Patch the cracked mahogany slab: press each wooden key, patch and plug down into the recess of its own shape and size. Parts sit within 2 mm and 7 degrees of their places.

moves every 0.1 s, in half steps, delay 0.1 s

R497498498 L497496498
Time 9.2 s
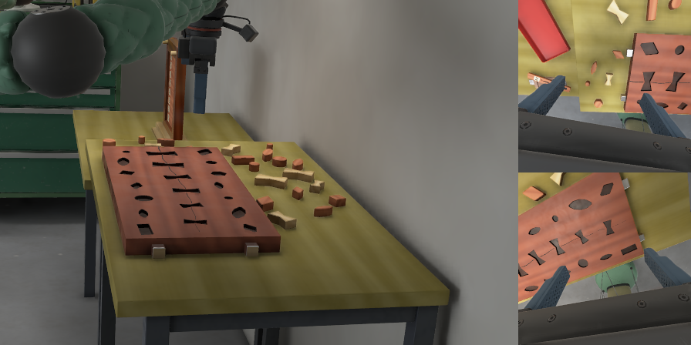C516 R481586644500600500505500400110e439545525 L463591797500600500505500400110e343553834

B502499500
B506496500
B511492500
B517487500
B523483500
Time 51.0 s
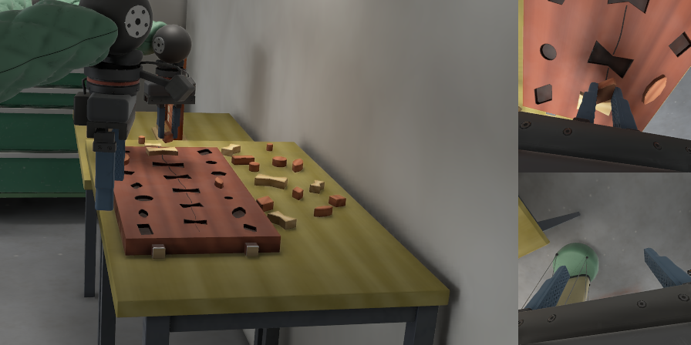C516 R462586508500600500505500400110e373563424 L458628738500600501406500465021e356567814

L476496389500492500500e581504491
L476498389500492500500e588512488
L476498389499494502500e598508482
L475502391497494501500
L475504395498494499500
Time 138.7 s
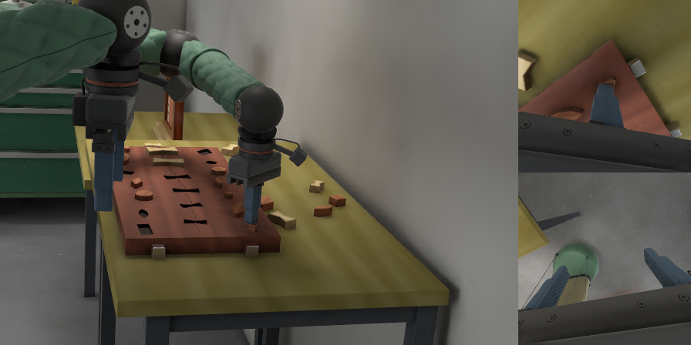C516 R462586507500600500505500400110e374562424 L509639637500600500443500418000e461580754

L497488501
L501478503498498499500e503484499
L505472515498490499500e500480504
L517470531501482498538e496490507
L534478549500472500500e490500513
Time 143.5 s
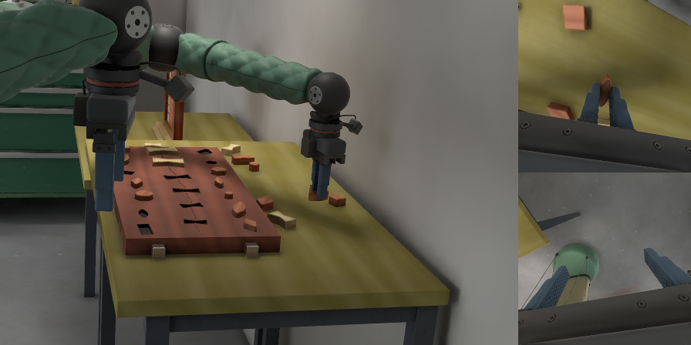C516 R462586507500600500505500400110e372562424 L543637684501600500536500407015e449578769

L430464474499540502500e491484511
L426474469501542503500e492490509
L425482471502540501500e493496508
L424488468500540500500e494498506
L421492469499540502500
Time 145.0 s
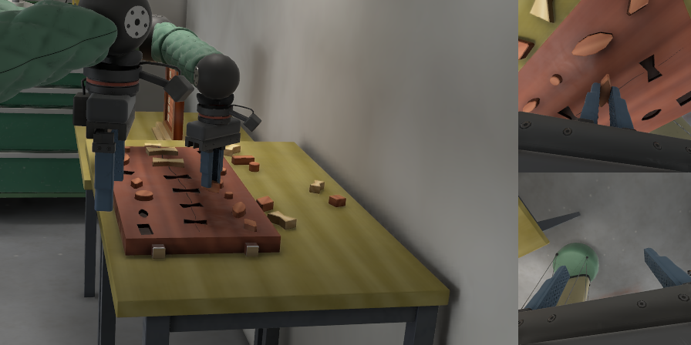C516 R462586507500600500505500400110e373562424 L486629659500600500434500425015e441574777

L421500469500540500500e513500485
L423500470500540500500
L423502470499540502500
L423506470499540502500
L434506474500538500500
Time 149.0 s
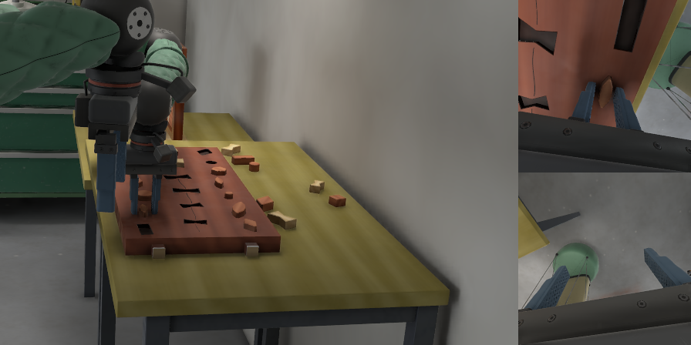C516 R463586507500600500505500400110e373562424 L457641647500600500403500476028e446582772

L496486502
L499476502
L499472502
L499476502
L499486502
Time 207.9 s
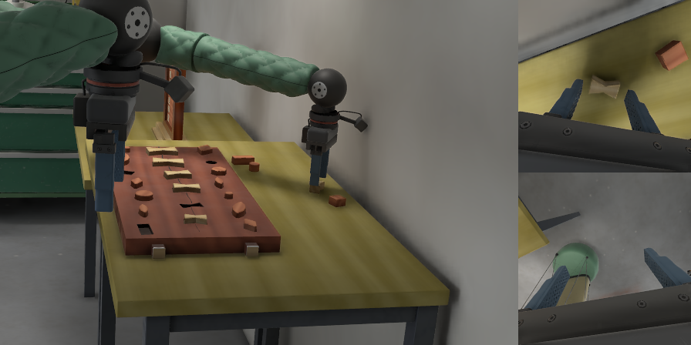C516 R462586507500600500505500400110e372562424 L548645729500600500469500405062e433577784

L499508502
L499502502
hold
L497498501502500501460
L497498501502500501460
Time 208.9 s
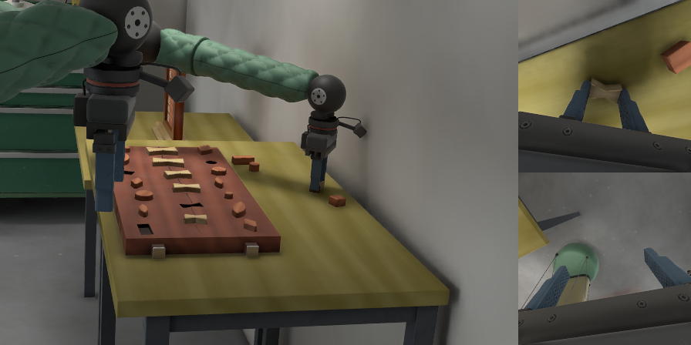C516 R462586507500600500505500400110e372562424 L547648730500600500469500405041e433578784

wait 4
L497498501
hold
hold
hold
L497484501
L497468498
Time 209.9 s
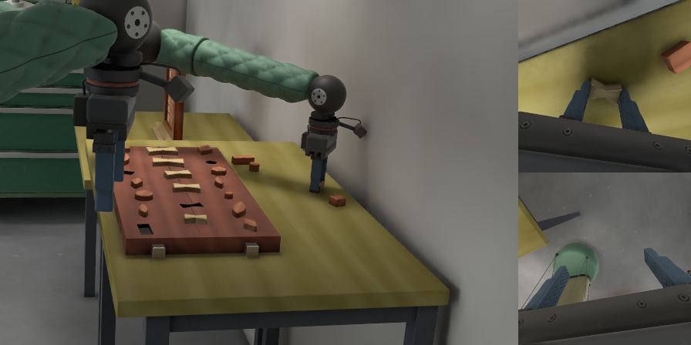C516 R462586507500600500505500400110e372562424 L547648729500600500469500405041e434578784

L487448490500506500500
L472438477500512500500
L451436456500520500500e491476508
L434442439500524500500e491480508
L422454427500526500500e491484508
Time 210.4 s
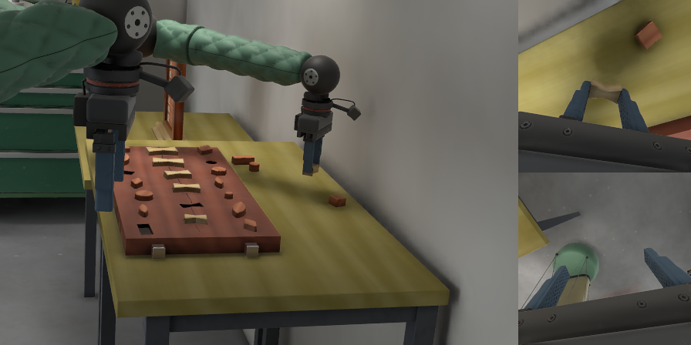C516 R462586507500600500505500400110e372562424 L541635723500600501460501409041e431574786

L418472425499526502500e492496507
L416486422499528502500e495498504
L418494423499526502500
L416500422499526502500
L416498422499526502500
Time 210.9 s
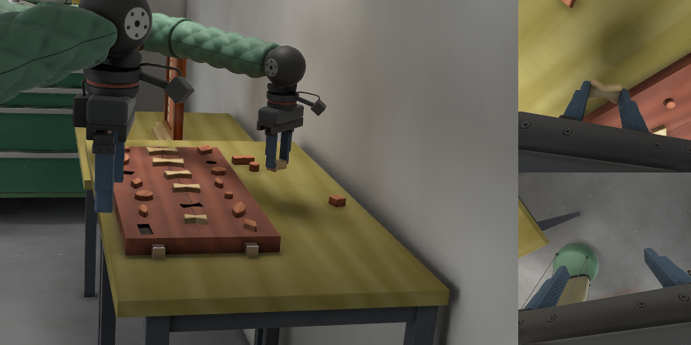C516 R462586507500600500505500400110e372562424 L520629703500600501439501420041e427571789

L413498422499528502500
L414498421499528502500e516502488
L416498422497526501500e517500487
L416500422497526501500
L414502421500528500500
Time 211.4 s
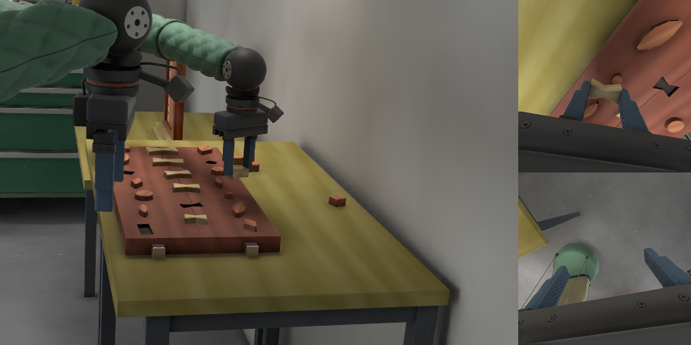C516 R462586507500600500505500400110e372562424 L499629682500600500422500437041e429571788

L418508425500526500500
L429506434500526500500
L444508449499524502500e528508475
Re512506503 L462508466499518502500e522504482
L474508481499512502500
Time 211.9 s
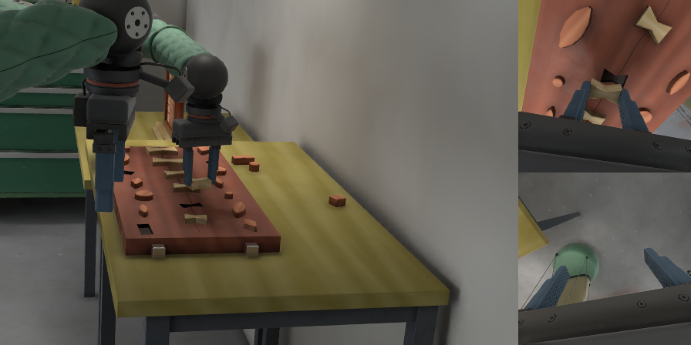C516 R462586507500600500505500400110e372561424 L481631665500600501410500456041e435573783

L488504493
hold
hold
hold
L499512502
L499524502
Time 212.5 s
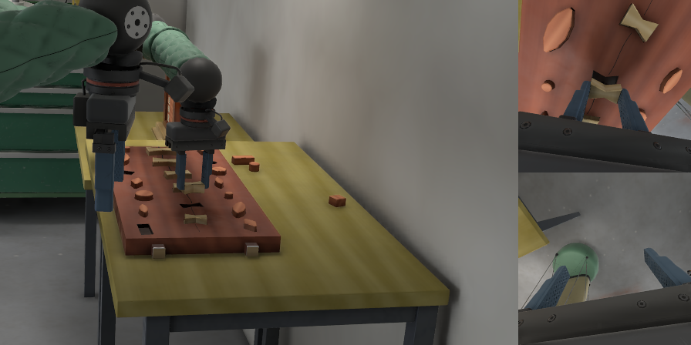C516 R462586507500600500505500400110e373562424 L479632664499600500409500459041e436574782

L499530502
L498526503499500497500
L498522503
L497518501
L497522501
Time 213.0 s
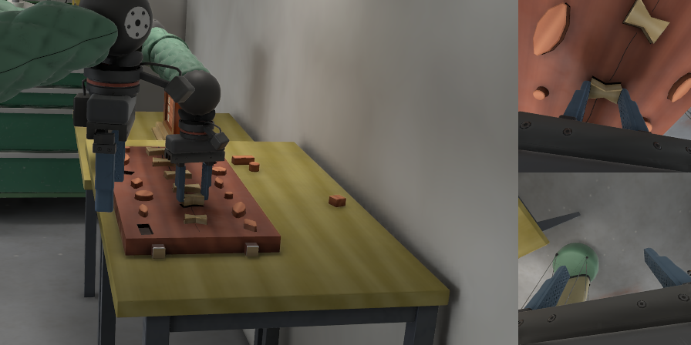C516 R462586507500600500505500400110e373562424 L479639664500600500409500459041e436577782

L497532501
L499540502
L499536502
hold
L499538502
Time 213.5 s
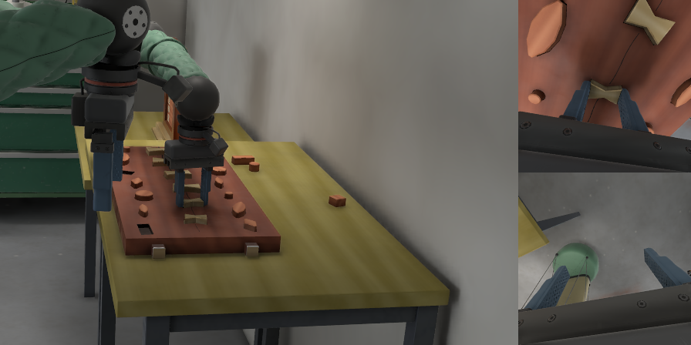C516 R462586507500600500505500400110e373561424 L479641664501600501409501459041e436579782

hold
hold
L498518503
L498502503500500500513e504496498
L498498503
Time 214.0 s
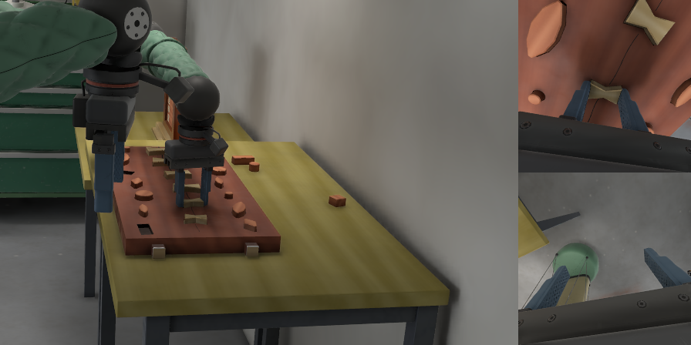C516 R462587507500600500505500400110e374562424 L479642664500600500409500459041e436579782

hold
hold
L495494501
L497484501
L500472500
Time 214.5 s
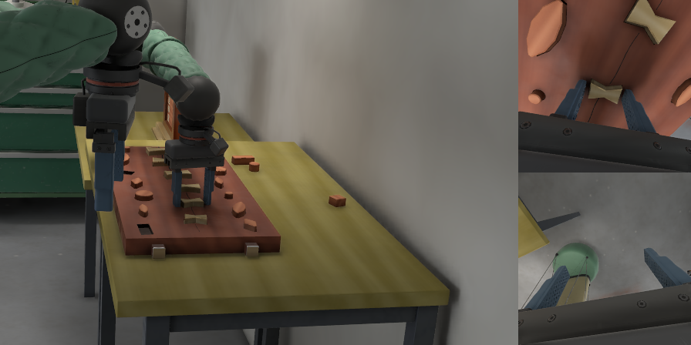C516 R462586507500600500505500400110e373562424 L479641664500600500409500459054e436578782

L499470502
L499474502
hold
L497494501
hold
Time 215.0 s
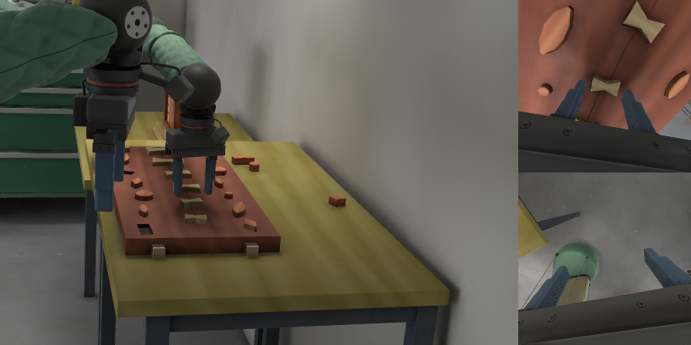C516 R462586507500600500505500400110e373562424 L479636664500600500409501459054e436576782

L497498501500500500463
hold
hold
hold
hold
L498498503
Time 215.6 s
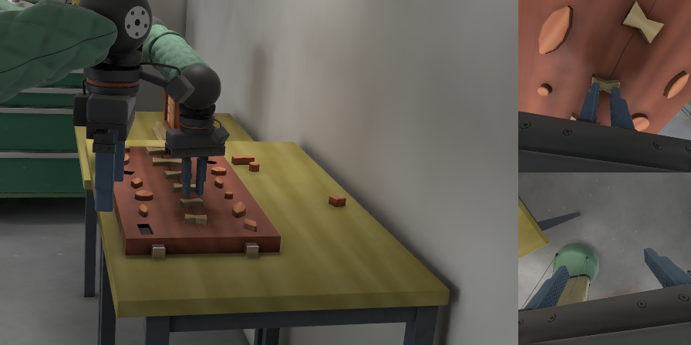C516 R462586507500600500505500400110e373562424 L479636664500600501409500459017e436576782

L498504503
L499512502
L497520501
L497522501
L499522502
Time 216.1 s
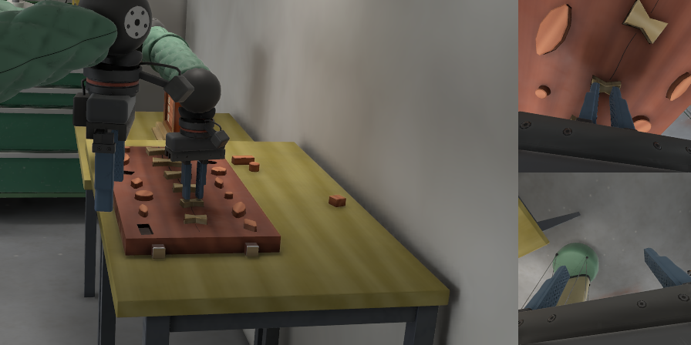C516 R462586507500600500505500400110e373562424 L479638664500600501409500459017e436577782

L499530502
L499534502
L499536502
hold
hold
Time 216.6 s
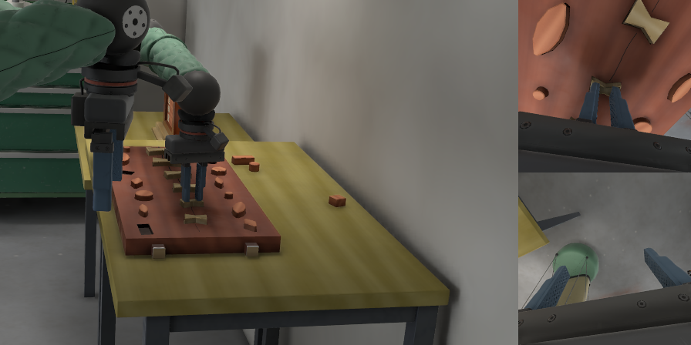C516 R462586507500600500505500400110e373562424 L479639664500600500409500459017e436578782

hold
L499516502
L499498502e505496496
L499484502e505490496
L499474506e502482501
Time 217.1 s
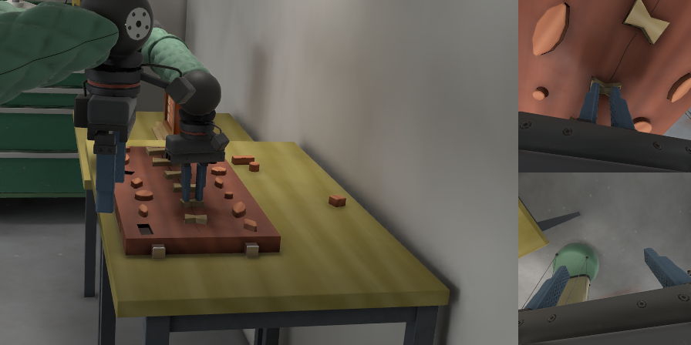C516 R463587507500600500505500400110e373562424 L479639664500600501409500459017e436578782

L503468527498502499500e484482516
L510472552498502499529
L521478579500502500500
L527490594500502500500
L533494602500504500500
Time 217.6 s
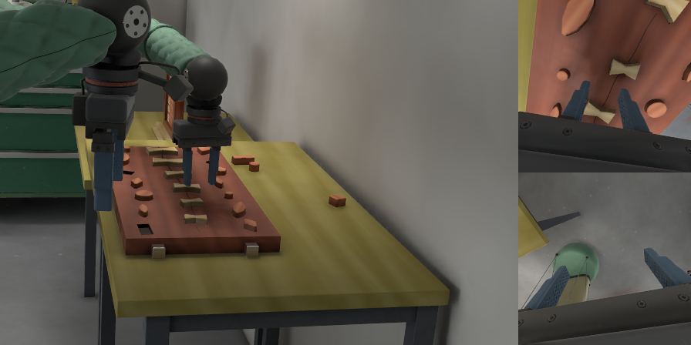C516 R462586507500600500505500400110e373562424 L483633675500600500408500461046e429573788

L532496601
L531496603500502500500e443490534
L531496603500502500500
L533498604501504498500
L529502602
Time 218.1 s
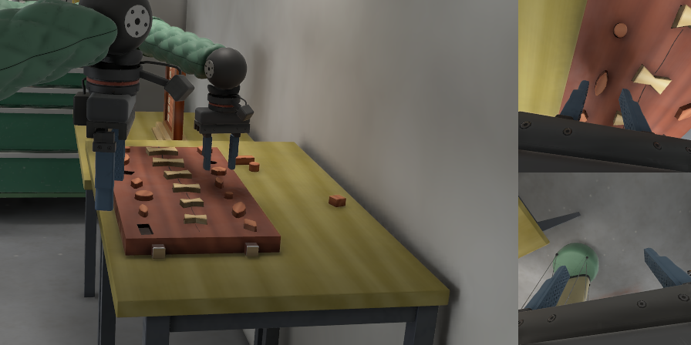C516 R462586507500600500505500400110e372561424 L491632701500600500407500463046e412571798

L530498605
L530498600500502500500
L532498601500504500500
L530498600e475492511
L529498602501502498500
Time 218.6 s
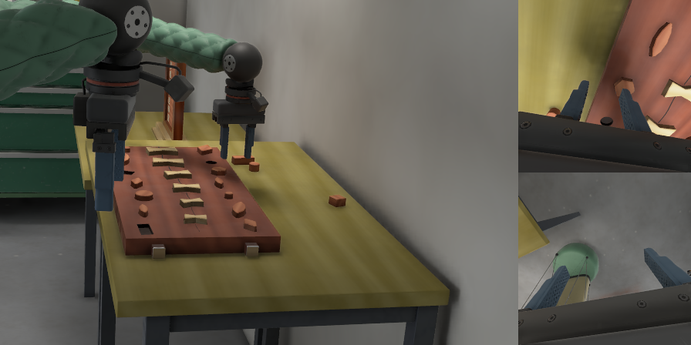C516 R462586508500600500505500400110e372561424 L500632728500600500406500466046e400571804

L530498600501502498500
L530502600500504500500
L529506598
L526506587501502498500
L521506568501502498500
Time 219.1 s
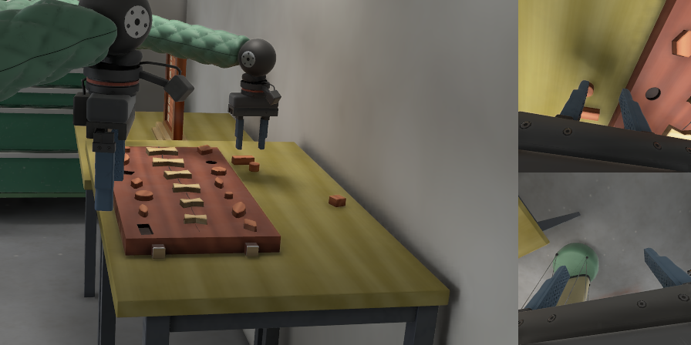C516 R462586508500600500505500400110e373562424 L508634753500600499405499468046e394570807

L513506542
L507506525503502499500e508498498
L501504510
hold
L498496499500500500500
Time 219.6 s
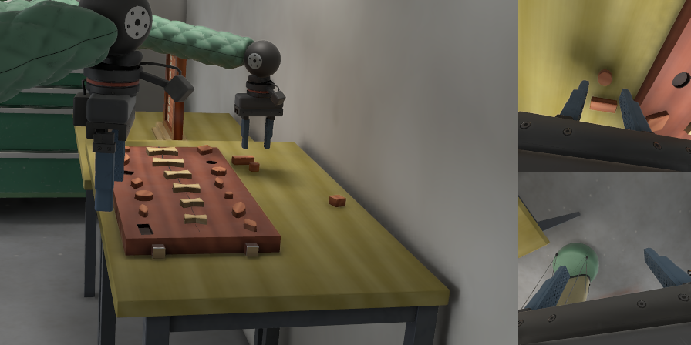C516 R462586508500600500505500400110e373563424 L511636762500600500405500469046e393570807

hold
L498500499
L498514499
L498528499
L498538499
L498540499
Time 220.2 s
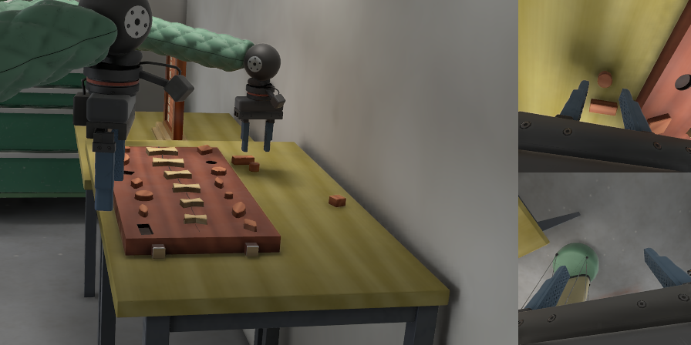C516 R462586508500600500505500400110e373562424 L511638762500600500405500470046e393571807

L498536499
L496528500
L497514501
L497508501
hold
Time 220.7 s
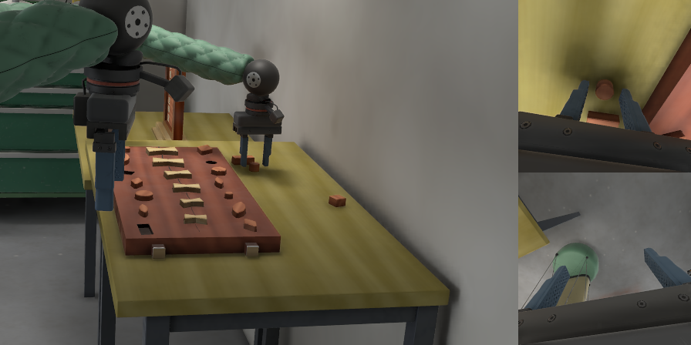C516 R462586508500600500505500400110e373562424 L511647762500600500405500469046e393573807

hold
L498496499500500500460
L498496499500500500460
L498496499500500500460
hold
L498498499500500500475
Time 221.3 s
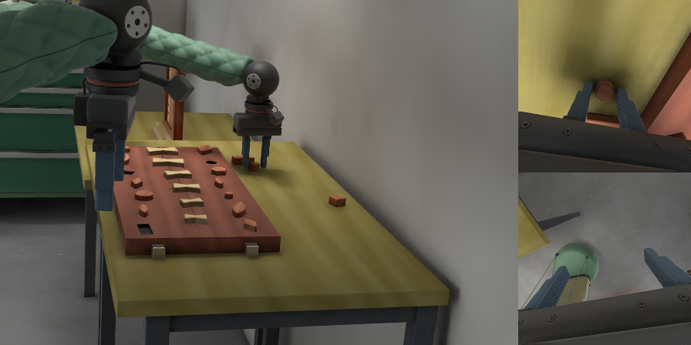C516 R462586508500600500505500400110e373562424 L511648761500600500405500470025e394573807

hold
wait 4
L497486501
L496472500
L488452493
L477442484e491482504
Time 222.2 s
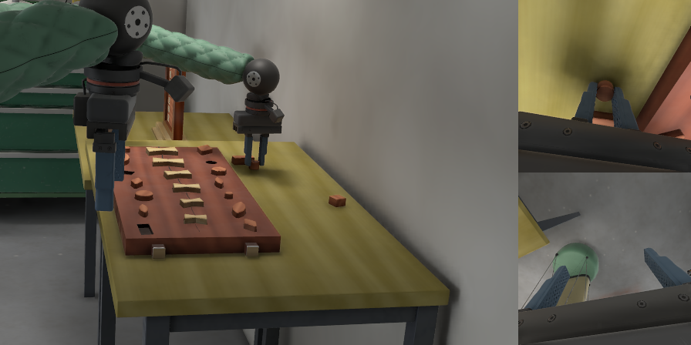C516 R462586508500600500505500400110e373562424 L510645762500600500405500469023e393573807

L454438471
L434442458
L421460450
L419474449
L429492455
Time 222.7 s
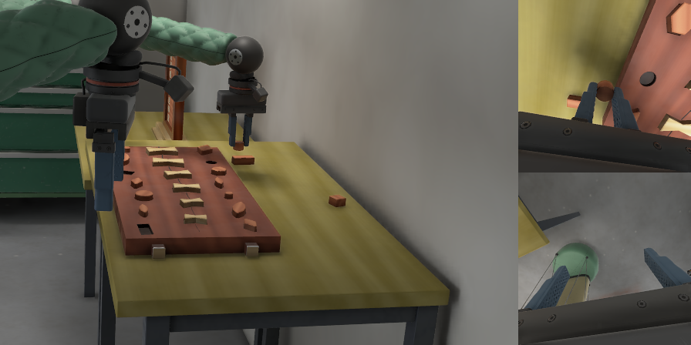C516 R462586508500600500505500400110e372562424 L498632753501600501405501469023e385569810

L441500462
L459504474
L475504483
L488502493
hold
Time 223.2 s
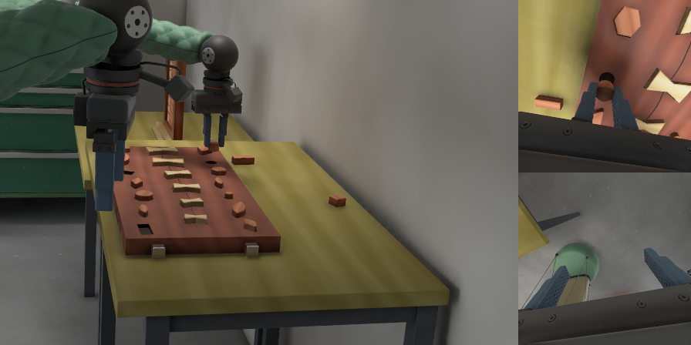C516 R462586508500600500505500400110e373562424 L485632745500600500405500469023e378569811

hold
hold
L497510501
L497524501
L497530501
L499526502
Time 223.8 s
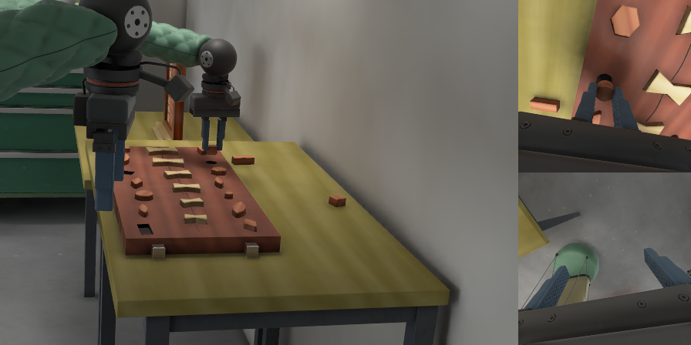C516 R462586508500600500505500400110e373562424 L485635745500600500405500469023e378570811

L499522502
L498518499
L498522499e510500499
L498532499
L497540501
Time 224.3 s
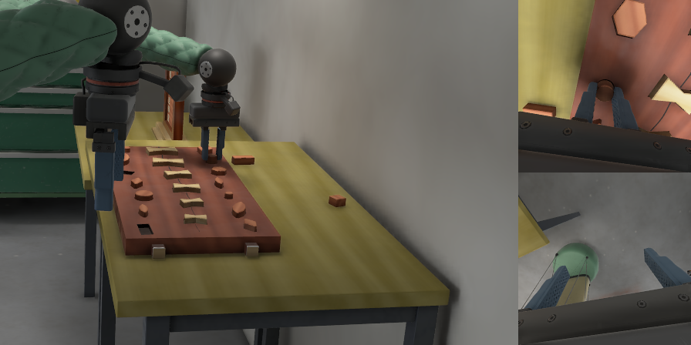C516 R462586508500600500505500400110e373562424 L485640745500600500405501469023e378570811

L499536502
hold
L497538501
hold
hold
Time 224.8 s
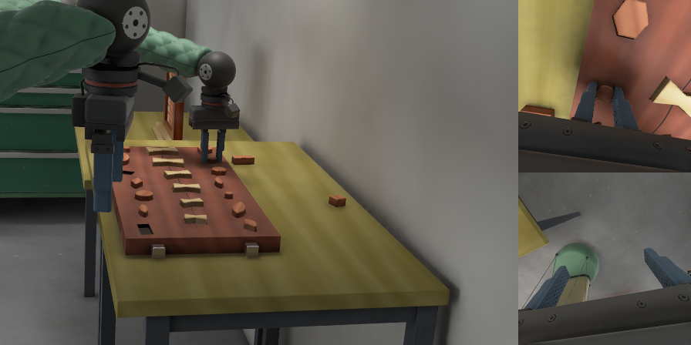C516 R462586507500600500505500400110e374562424 L485641745500600500405500469024e379570811

L497516501
L497500501
L497496501
hold
hold
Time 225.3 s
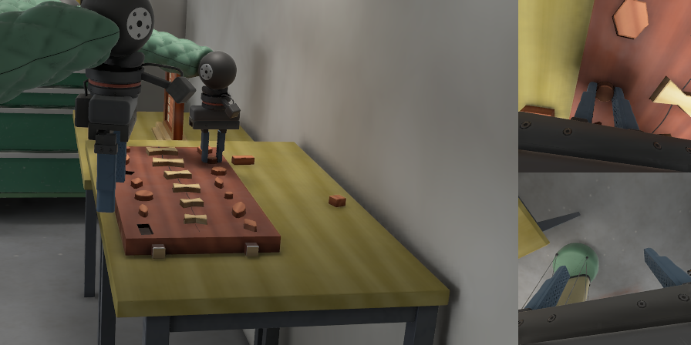C516 R463587508500600500505500400110e374562424 L485641745500600500405500469024e379571811

hold
hold
hold
L497498501
L497500501500500500513
L497502501
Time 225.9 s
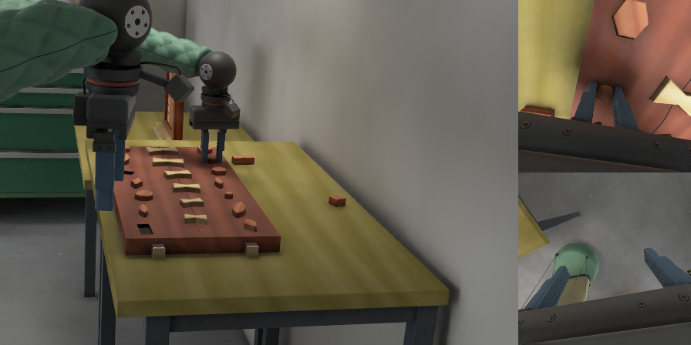C516 R462586508500600500505500400110e373562424 L485641745500600500405500470024e378570811

hold
hold
L500496500
L500486500
L498474499
L497456501
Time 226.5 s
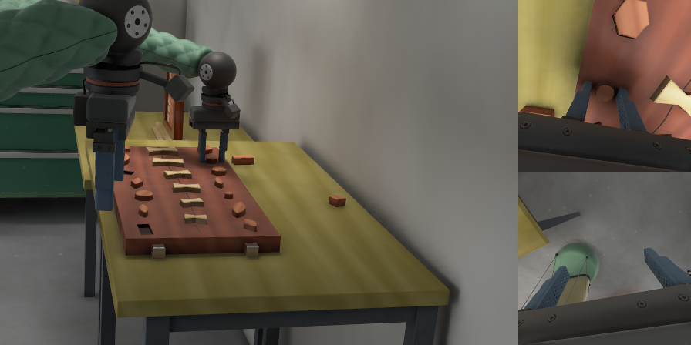C516 R462586508500600500505500400110e373562424 L485641745500600500405500469037e378570811

L501446505500500500537
L519458532
L535482559500498500500
L547496578
L548500581500498500500e518496497
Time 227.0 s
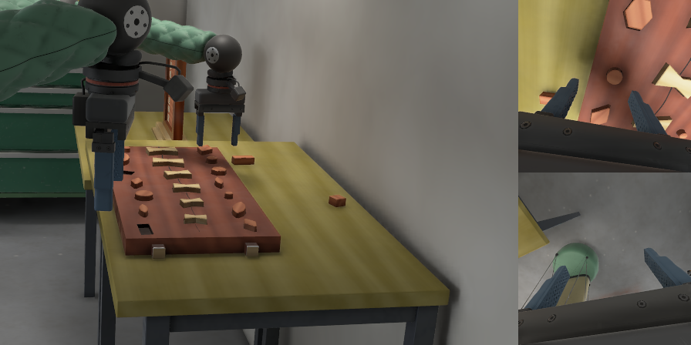C516 R462586507500600500505500400110e373562424 L489632751500600500405500469074e378569811

L548500581500496500500
L546498577
L538504566501498498500
L528510551501498498500
L517512531
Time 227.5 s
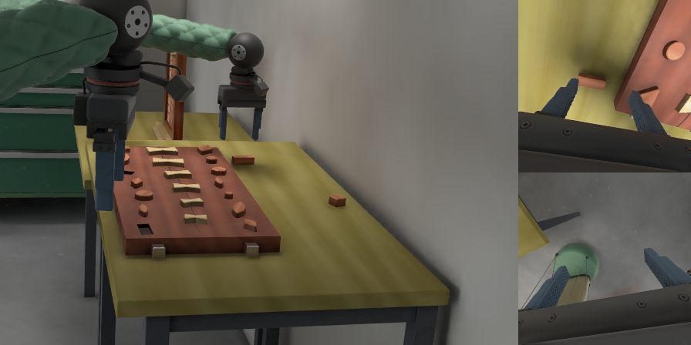C516 R462586508500600500505500400110e373562424 L501633771499600500406499467074e381569811

L509510517501498498500
L501506505
hold
hold
hold
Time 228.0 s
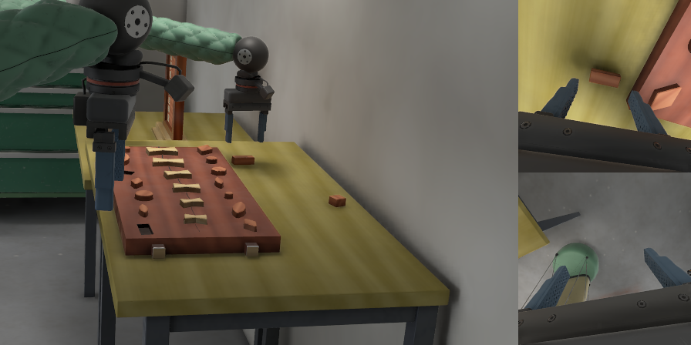C516 R462586508500600500505500400110e373562424 L504636775500600500406500466074e382569810

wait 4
L498496499
hold
hold
L498512499
L499528497
L498540499
L498540499
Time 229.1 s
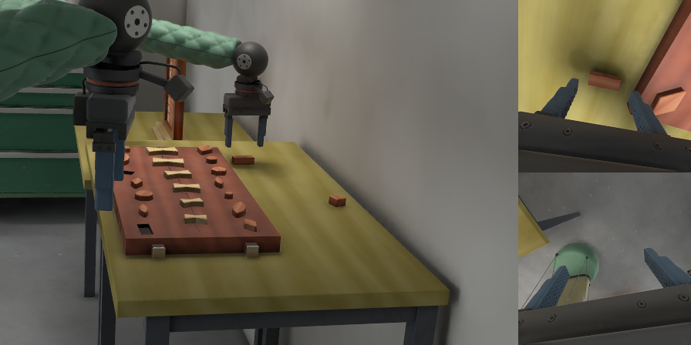C516 R462586508500600500505500400110e373562424 L504640775500600500406500466074e382570810

L498534499
L497526498
L498514499
L498506499
hold
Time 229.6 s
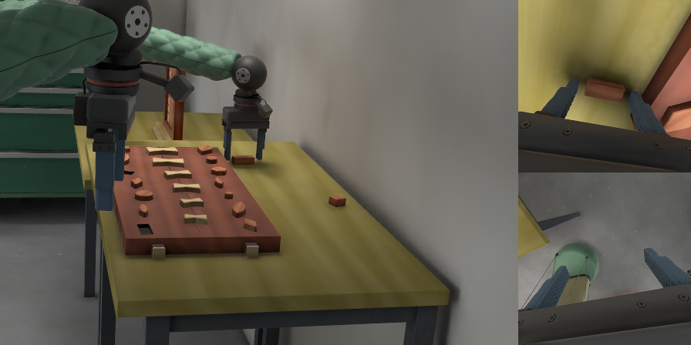C516 R462586508500600500505500400110e373562424 L504647775500600500406500466074e383572810

L498498499
L498498499500500500460
L498498499500500500460
L498496499500500500460
L498496499500500500460
L498496499500500500490
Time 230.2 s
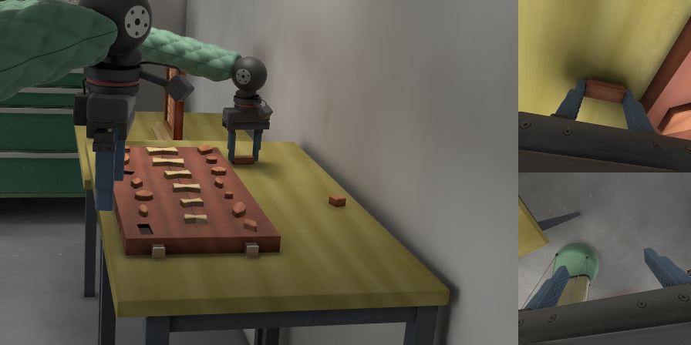C516 R462586508500600500505500400110e373562424 L504648775500600500406500466052e383572810

L498496499500500500490
L498496499500500500490
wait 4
L498484499
L498468496500498500500e508492498
L493448484500492500500e507484500
L488438465500486500500
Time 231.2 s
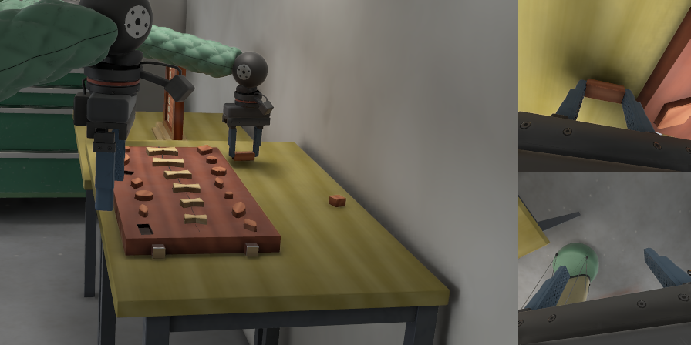C516 R462586508500600500505500400110e373562424 L504644774500600500406500465052e383572810

L480436438500480500500
L474438413500474500500
L469456397500470500500
L467468389500468500500
L467484389499468502500
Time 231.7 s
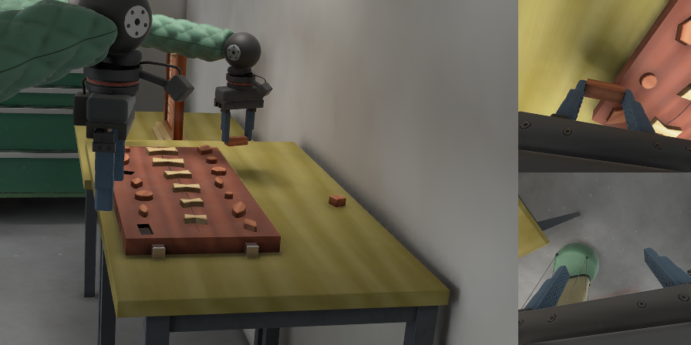C516 R462586508500600500505500400110e373562424 L498630755501600500416501446052e383569810

L466494386499470502500e538500490
L465498388499470502500e545498486
L465498385500470500500
L465498388500470500500
L467496389498470499500
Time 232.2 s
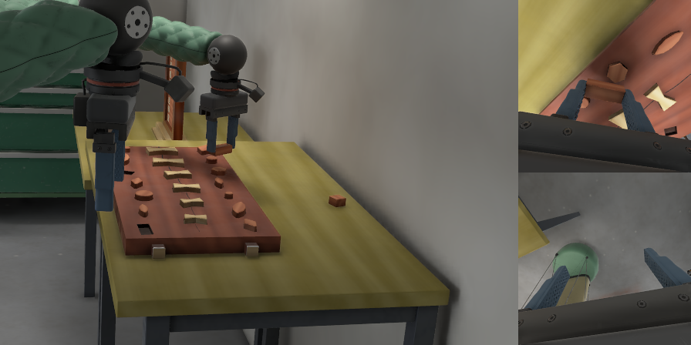C516 R462586508500600500505500400110e373562424 L489629726500600501434501425052e392569808

L467498389497470501500
L467500389497470501500e571502469
L465498388500468500500
L466496391500468500500
L465496388500470500500
